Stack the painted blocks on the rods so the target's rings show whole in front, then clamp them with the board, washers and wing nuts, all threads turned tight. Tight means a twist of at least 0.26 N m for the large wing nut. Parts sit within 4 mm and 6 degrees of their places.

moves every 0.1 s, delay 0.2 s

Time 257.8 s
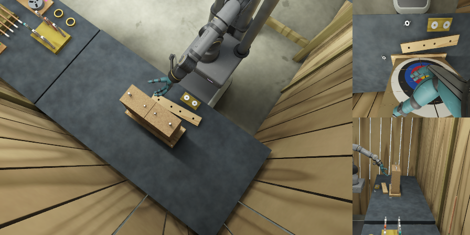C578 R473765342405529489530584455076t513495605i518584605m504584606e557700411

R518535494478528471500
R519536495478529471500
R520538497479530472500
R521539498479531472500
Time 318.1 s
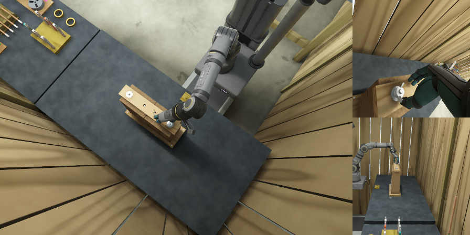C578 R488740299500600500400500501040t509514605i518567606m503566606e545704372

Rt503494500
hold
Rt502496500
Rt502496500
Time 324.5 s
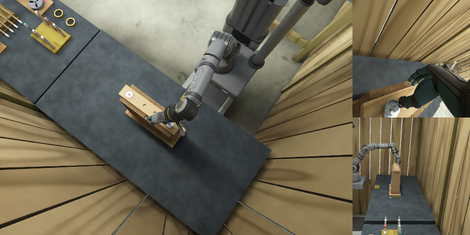C578 R480740297500600500400500501040t513514605i518567606m503566606e541707369

R501499506
R504499509t493496499
R505499510
R504499509
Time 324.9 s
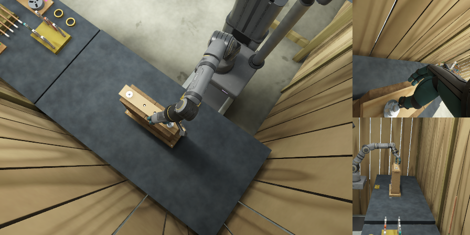C578 R481740298500600500400500501040t514514604i518567606m503566606e541706370

Rt491494500
Rt489493500
Rt489492500
Rt488491499
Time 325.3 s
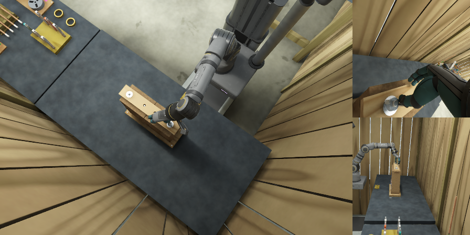C578 R481740299500600500400500502038t516516604i518567606m503566606e542705371

Rt487490499
hold
Rt486489499
Rt486489498
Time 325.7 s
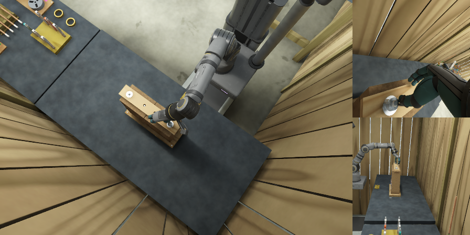C578 R481740299500600500400500502039t515515604i518567606m503566606e542705371

Rt486489498
Rt486489498
Rt486489498
R502500505t486489498
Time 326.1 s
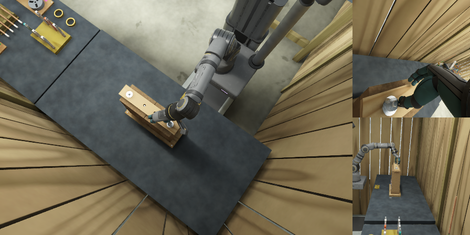C578 R481740299500600500400500502041t514514604i518567606m503566606e542705371

R504500505t486489498
R505500505t486488498
R505500505
hold
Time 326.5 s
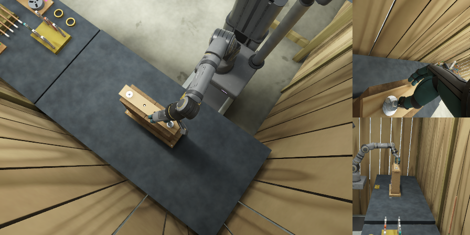C578 R482740299500600500400500502041t513513604i518567606m503566606e543705371

hold
R503500504t485486498
R499500502t485486497
R495500499t485485497
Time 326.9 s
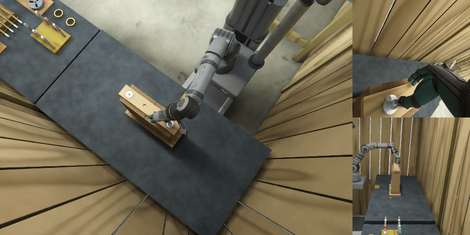C578 R482740299500600500400500502040t513514605i518567606m503566606e543705371

R493499496
R493496495
R495488495
R497480496500498500500t494493498
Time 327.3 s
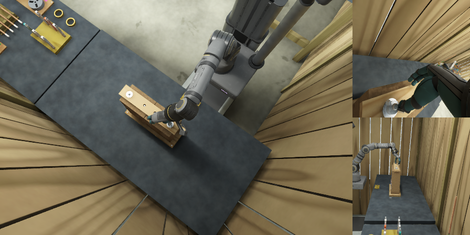C578 R480740297500600500400500502048t504506603i518567606m503566606e541707369

R499475501500492499500t499496499
R499474507501485497500t505501501
R499478516502473495500t510509503
R499482522503464494500t511510502
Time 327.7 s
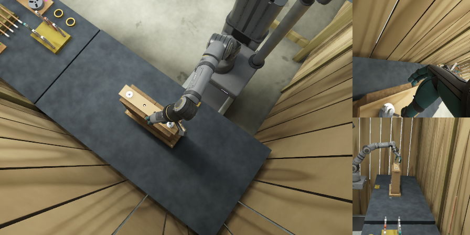C578 R480733298502600501400502493052t503502603i518567606m503566606e540708368

R501487526503458493500
R501490528503455494500
R502493529502454494500t502502500
R503494529501454495500
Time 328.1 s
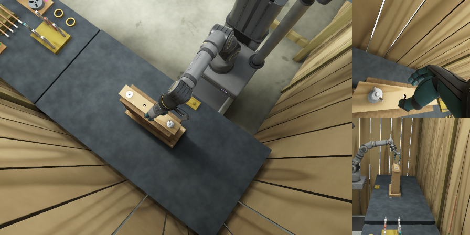C578 R480729305507600506410509457043t512511604i518567606m503566606e541704377

R504496530500454496500
R505498530499453497500
R506500531498453498500
R506502533497453499500
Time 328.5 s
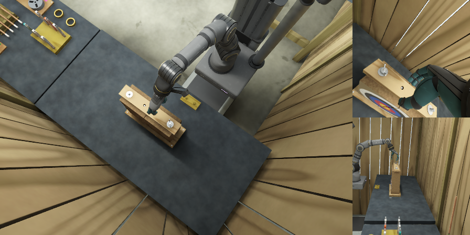C578 R481728314508599510442513420042t513512604i518567606m503566606e543701385

R507504534496453499500
R508505535495453500500
R509506536493454500500
R510506536492455501500e495501513
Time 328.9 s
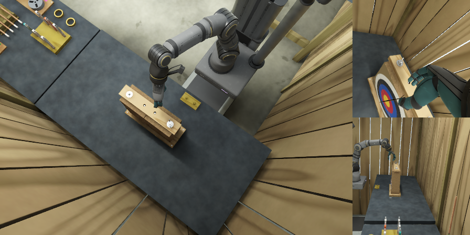C578 R483729324504599510487510401042t513512604i518567606m503566606e543701389

R509506532492461500500e494501512
R507505526493468500500
R504503516495480500500
hold
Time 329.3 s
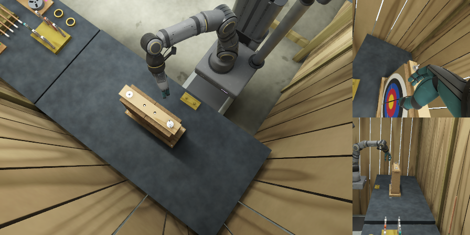C578 R486731335500600501534501406042t513512604i518567606m503566606e542701392

hold
R500500501
hold
hold
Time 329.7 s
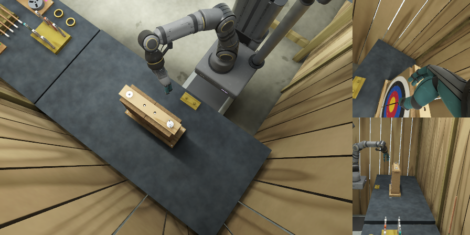C578 R487731336500600499539499408042t513512604i518567606m503566606e542701393

B500499500
B502492500
B507479500
B512463500
B516450501
B518443501
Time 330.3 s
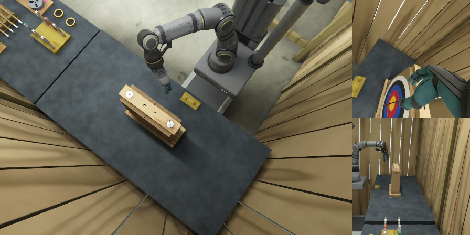C578 R483731338500600500539500408042t513512604i518567606m503566606e535701396

B519441501
B518444500
B516452501
B511465501
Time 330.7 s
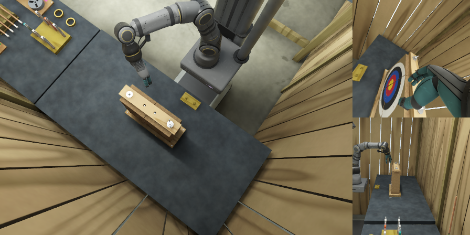C578 R460731346500600500539499408042t513512604i518567606m503566606e512701403

B506481500
hold
hold
hold
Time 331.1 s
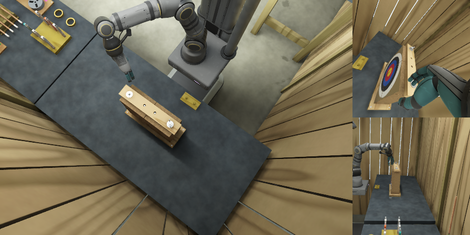C578 R447731350501600499539499408042t513512604i518567606m503566606e503701407

R499500500
hold
hold
R499502501500499500500
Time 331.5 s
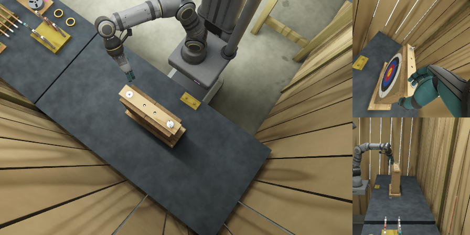C578 R448731350500600500539499408042t513512604i518567606m503566606e503701406

R496511506501493498500
R491523512501485497500
R485540521502475495500
R481554526502467494500
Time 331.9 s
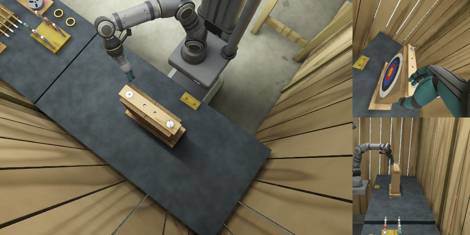C578 R447733351501600500544499410042t513512604i518567606m503566606e501702407

R480565527502463494500
R481571523500462496500
R483575515499464498500
R486577506498467500500
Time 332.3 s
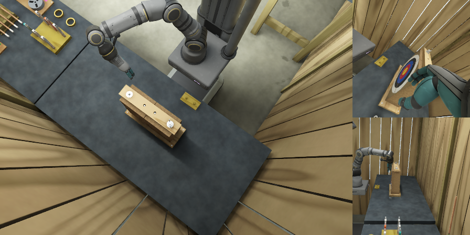C578 R442751359507600503573497432042t513512604i518567606m503566606e487708408

R487578499498470501500
R488578493498472502500
R489578489498473502500
R490578487498474503500
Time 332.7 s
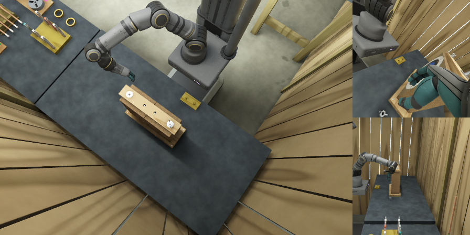C578 R437775360506600503592496460042t513512604i518567606m503566606e475718406

R491578486498475503500
R492576487497476504500
R493567491498480503500
R495553494498486503500
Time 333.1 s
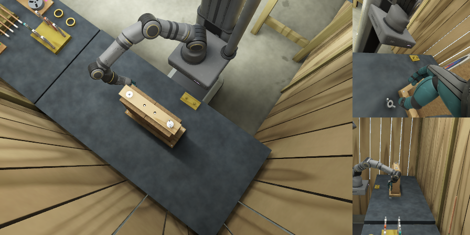C578 R434802355502600501599498490042t513512604i518567606m503566606e467731399

R497534497
hold
hold
hold
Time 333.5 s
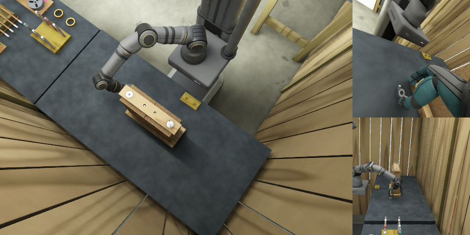C578 R433813354500600500600500499042t513512604i518567606m503566606e463738396

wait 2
R500507500t500505500i500495500m500495500
R500514500
R500517500i500494500m500494500
R500515500t500504500i500494500m500494500
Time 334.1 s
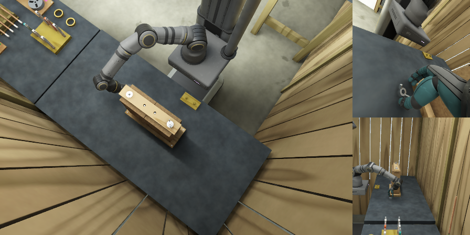C578 R433815354500600500600500499038t513513604i518565606m503564606e463739396

R500509500t500504500i500493500m500494500
Rt500504500i500493500m500494500
Rt500504500i500493500m500494500
Rt500504500i500493500m500494500
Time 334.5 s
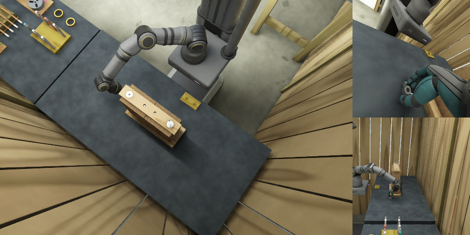C578 R433819354500600500600500499026t513518604i518557606m503557606e462741395

Rt500504500i500493500m500494500
R500500500t500505500i500493500m500494500
Rt500505500i500493500m500494500
Rt500502500i500496499m500499500
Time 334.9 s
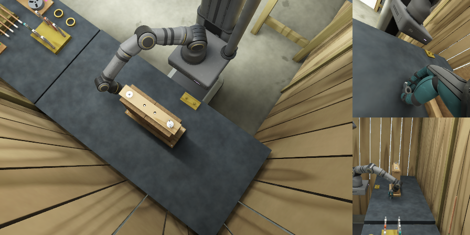C578 R433819354500600500600500499015t513522605i518550606m503550606e462741395

Rt500508498i499494497m500498498
R500499500t501515495i499490495m501496497
R500492500t502519494i499489495m501495497
R501481501500502500500t501513496i499493497m501496498
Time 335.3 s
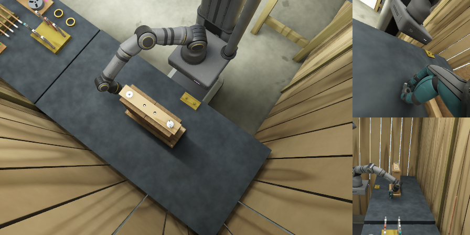C578 R433819354500600500600500499013t513522605i518546606m503548606e462741395

R501458503500508499500
R502437505501514499500t501511497i499493497m500495498
R504420508502521498500
R506413509502525498500t502512497i500492497
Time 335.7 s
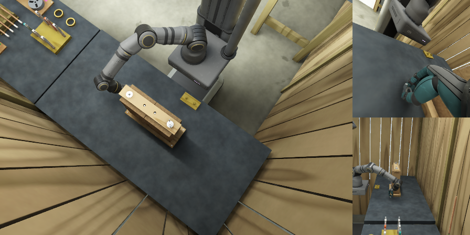C578 R433812355500600500600500495011t513524604i517546606m504549606e464735398

R507411510502527497500t502514496i499491496m500494497
R508411510501528498500t502515495i499490496
R510411507500528498500t502516495
R512412503500529498500
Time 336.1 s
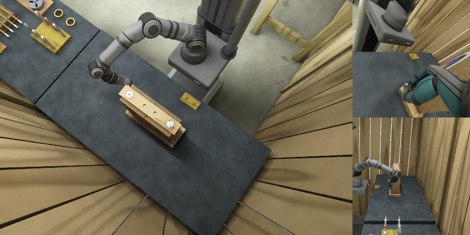C578 R434786358502600502595499470011t513524604i518546605m503549605e472721404

R515413497500530499500
R517415488499532500500
R519419475499534501500
R520427460499537501500
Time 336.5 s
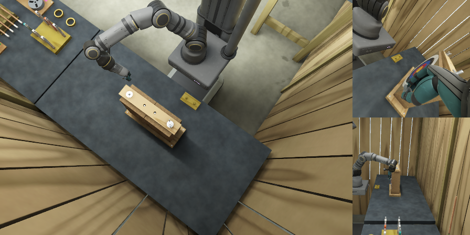C578 R438759358504600501581498442011t513524604i518546605m503549605e484711407

R518441444500540501500
R515457432500542502500
R511479436500537502500
R506496447500529502500
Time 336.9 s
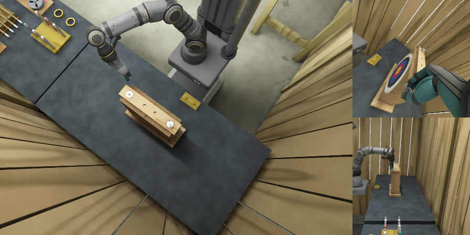C578 R444737346502600500553499415011t513524604i518546605m503549605e494704404

R502505466500518501500
hold
hold
Rt500511497i500493497m501496498
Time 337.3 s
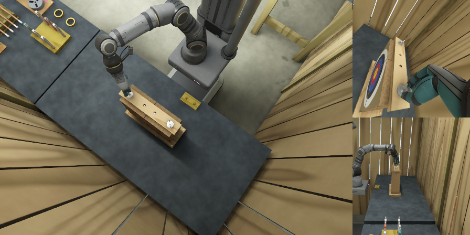C578 R446734330500600500525500403011t513524604i518546605m503549605e497703401

hold
hold
R503502499497500501500m500495498
R505504498495500502500
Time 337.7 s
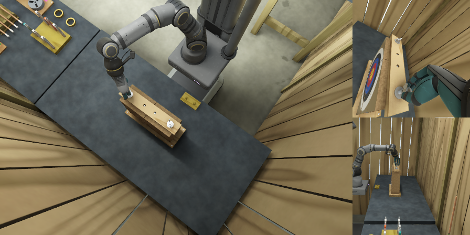C578 R446735330500600500523500403011t513524604i518546605m504549605e497703401

R505504498495500502500
R503504499
hold
hold
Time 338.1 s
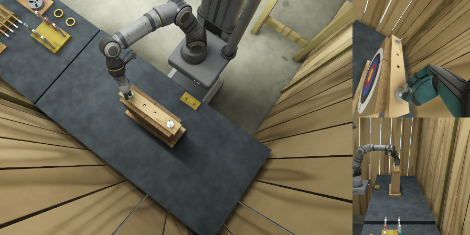C578 R447736329498600496523496403011t512524604i519546605m503549605e501702402

hold
hold
R498500500t502511497i499494498
hold
R498500501
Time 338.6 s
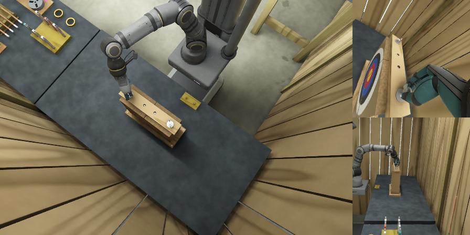C578 R448736329498600495523496403011t512524604i519546605m503549605e501702402

hold
hold
hold
hold
R499500499
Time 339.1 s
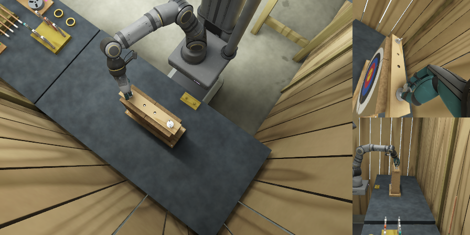C578 R447736329498600495523496403011t513524604i519547606m503549605e501702402

R499501499
R499502499
R500503499
R500504500
R500505500
R499506500
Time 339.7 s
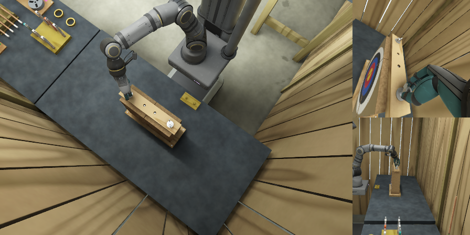C578 R447737329498600495523496403011t513524604i519547606m503549605e501702402

R499507499
R499507500
R499506500500503500500
R499504499500519500500
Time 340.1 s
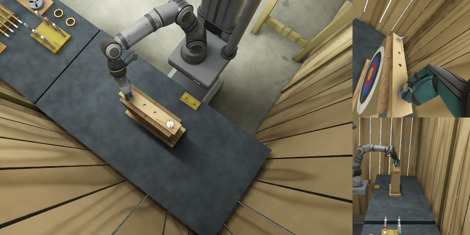C578 R447739329498600495523496403011t513524604i519547606m503549605e501702402

R499502498500539500500
R498501498500556500500t501513496i499492497m500495498
R497501498500566500500t502515496i498491497m500494498
R496501499499570500500t502516495i498490496m500494497
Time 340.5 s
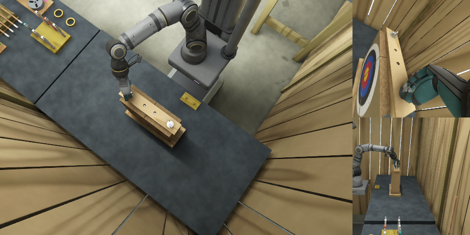C578 R447740329497600497484497401011t513524604i519546605m503549605e510699403

R496500499499568501500
R496500499498550502500
R496500500499529502500
R497500500
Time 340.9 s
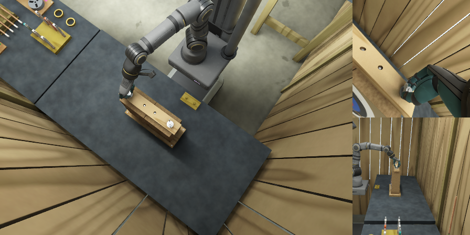C578 R446740328496600499430497429010t513525604i517547606m503549605e521698403

R497500500500504500500
hold
hold
hold
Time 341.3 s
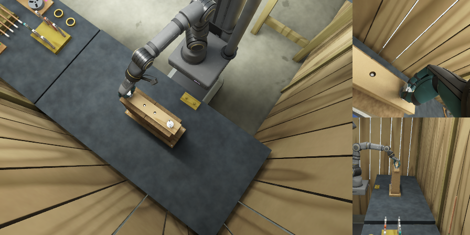C578 R446740328494600499423495437011t514524604i517546605m503548605e522698403

R499499504501500497500t500512496i500493497m501496498
R500498507501500494500t500504499i500497499m500499499
R499497506t500499500i500501500m500501500
R498497504t500498501
R498497499t500497500i499499499m500500499
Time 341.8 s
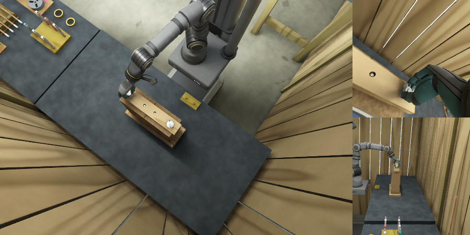C578 R446740329498600500422499437013t514524604i518550606m503551605e522698403

R499497495t500497500i499500499m500501499
R499497489t500494500i499505499m500507500
R498498484t499490500i500515499m500512500
R495499481t499489500i501517499m500514500
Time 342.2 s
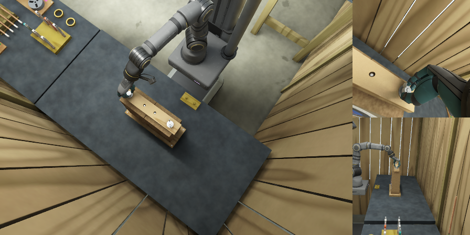C578 R446739328500600500422500437017t514521604i517550606m503551605e520698402

R491499481t499493500i501512500m501510500
R487499484t500498500e471505497
R484500488e472505498
R482500494t500501500e476505499
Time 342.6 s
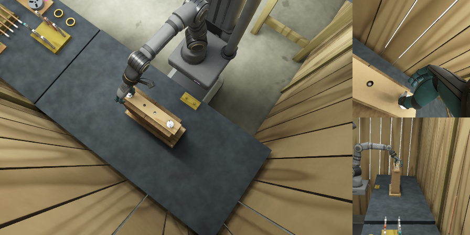C578 R445739323500600500422500437042t513511604i517566605m503565605e512699401

R481500499
R482500504t499503500
R484500509t499504500
R487501514t497505500
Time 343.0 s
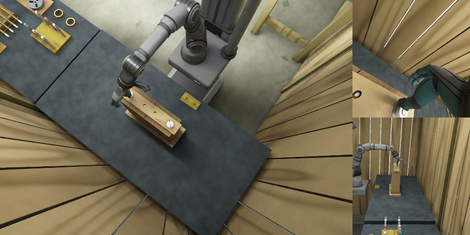C578 R440739321500600500422500437045t514509605i518567605m504566605e506700401

R491500516
R496500518t496504499
R501500518t495502499
R507500517
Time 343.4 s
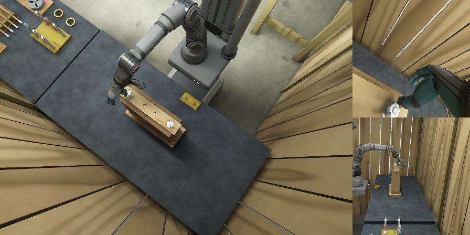C578 R436739324500600500422500437041t515513605i518567605m504566605e507700402

R511501514t496498500
R515501509t498496500
R517501504t499495501
R517500498t501494501
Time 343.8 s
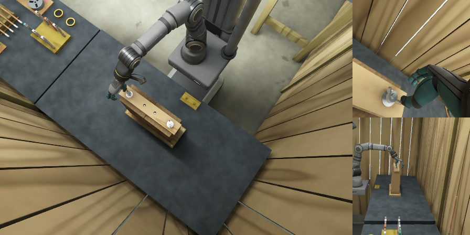C578 R438739329500600500422500437037t510517604i518567605m504566605e514699403

R516500494
R513500489t502495500
R510500486t502495500
R505499483t503497500
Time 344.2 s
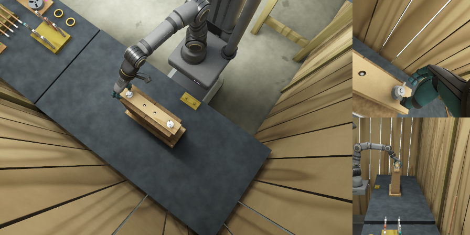C578 R444739329500600500422500437041t510513604i518567605m504566605e518698402

R500499482
R495499483t504499500
R491500484t505500500
R487500488
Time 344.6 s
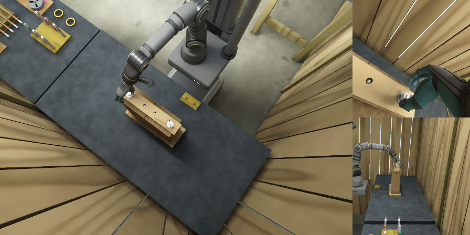C578 R445739324500600500422500437045t510509604i518567605m504566605e514699402

R484500492t506503500
R482500497t505505500
R481500502t504507500
R483501508500500500500t502508500
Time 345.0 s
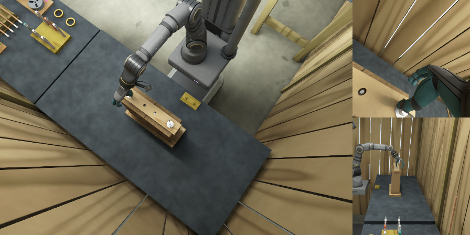C578 R442739321500600500423500437048t513506604i518567605m504566605e507700401

R485500513t500509500
R489501517t498508500
R494500518t496507500
R499500518t494505500
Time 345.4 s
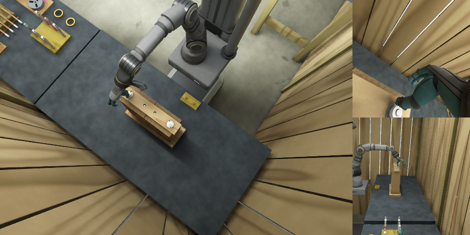C578 R437739323500600500423500437043t518511604i518567605m504566605e506700402

R504500517t493502500
R509500515t493500500
R513500512t494497500
R516500506t495496500
